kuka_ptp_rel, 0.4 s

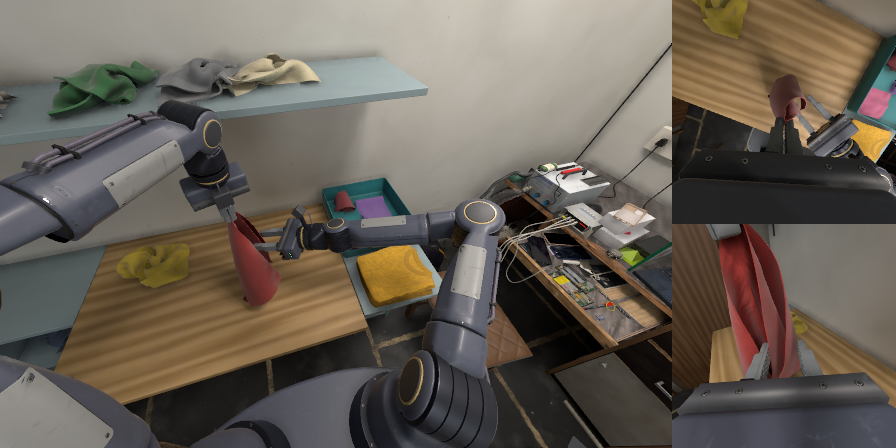R joints 36 66 62 110 19 -1 78, 521 56 1040, 40 88 -26, 91 -41 -1, 38. L joints -22 25 7 78 -28 81 51, 496 101 1175, 15 5 -99, 31 -95 0, 2. Torso joints 558. Base. Camera 50 -23 1571, 65 -19 -73, -28 -96 0

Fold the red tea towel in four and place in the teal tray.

; hold
